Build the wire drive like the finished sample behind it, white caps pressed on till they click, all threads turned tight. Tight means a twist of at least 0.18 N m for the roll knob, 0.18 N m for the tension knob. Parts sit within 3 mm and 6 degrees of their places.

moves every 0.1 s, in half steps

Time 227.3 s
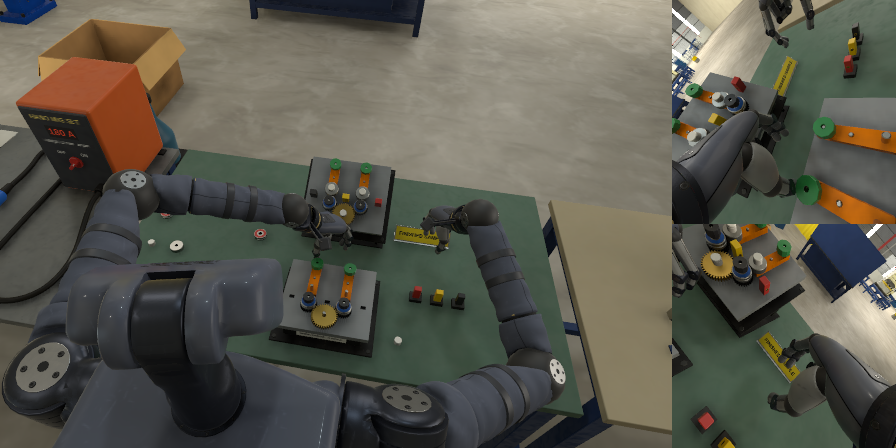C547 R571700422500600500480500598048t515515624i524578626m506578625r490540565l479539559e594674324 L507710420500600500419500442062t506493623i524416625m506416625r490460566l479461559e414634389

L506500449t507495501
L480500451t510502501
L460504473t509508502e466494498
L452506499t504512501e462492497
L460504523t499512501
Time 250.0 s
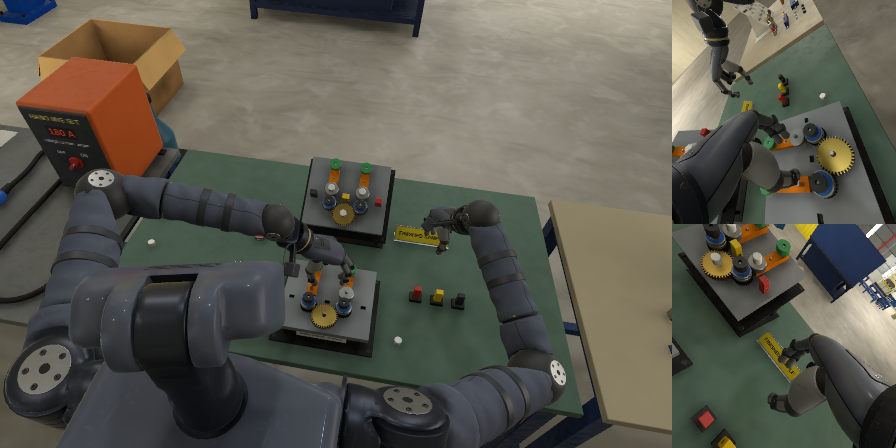C547 R571700422500600500480500598048t515515624i524578626m506578625r490540565l479539559e594674324 L504700390501600499402501482048t515485624i524421625m507422625r490460566l478461559e401633388

L390516508500482500500
L392520506500482502500e399502467
L394520506500482502500e403498461
L394518506500482502500
L392520506500482502500
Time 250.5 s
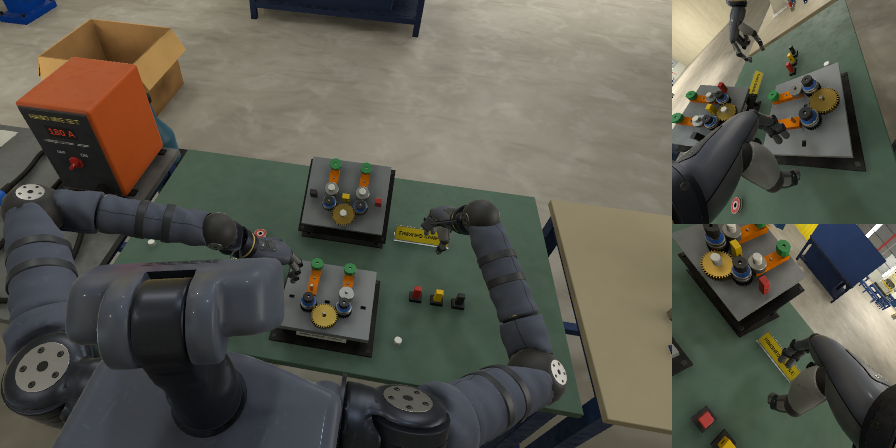C547 R571700422500600500480500598048t515515624i524578626m506578625r490540565l479539559e594673324 L472705392501600499407501464048t515485624i524421625m507422625r490460566l478461559e374635378

L390522506500482502500
L392520508500482500500
L392518508500482500500
L392518506500482502500e428502421
L392520506498482502500
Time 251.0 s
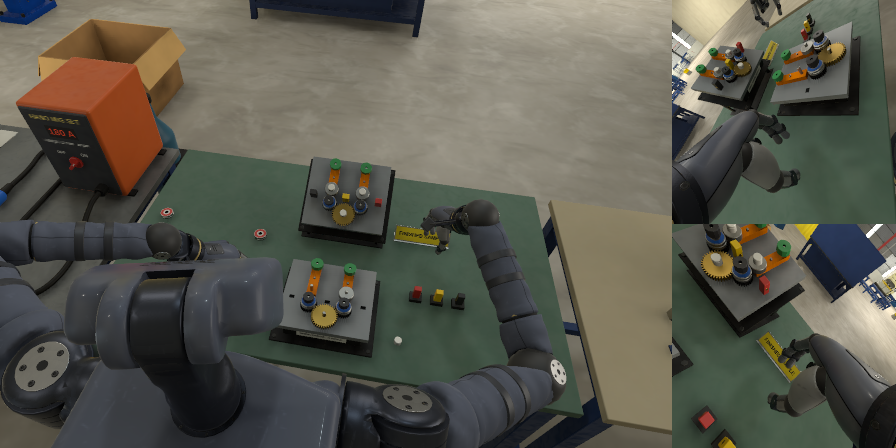C547 R571699422500600500480500598048t515515624i524578626m506578625r490540565l479539559e594673324 L443710394501600500414501449048t515485624i524421625m507422625r490460566l478461559e351638358

L394518508500482502500
L392520508500482500500
L392520506500482500500
L392520506500482502500
L392518508500480502500
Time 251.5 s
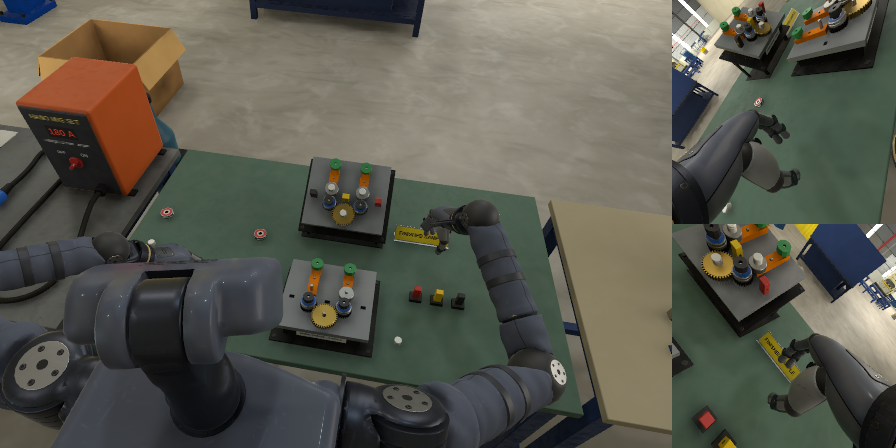C547 R571700422500600500480500598048t515515624i524578626m506578625r490540565l479539559e594673324 L414715396501600500424501435048t515485624i524421625m507422625r490460566l478461559e338640335

L392518508500480502500
L392518508500482502500
L398518507500484500500e488508443
L408516507500484500500e494508450
L422514506500488500500e495506462
